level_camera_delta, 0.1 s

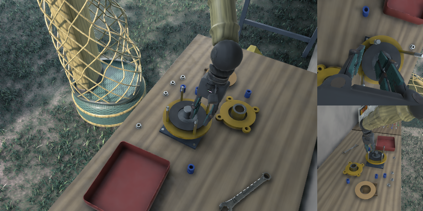R 144 692 533, -20 97 -16, -85 -9 51, 38. Camera 815, 0 77 64, 100 0 0

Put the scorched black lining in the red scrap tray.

R500506501
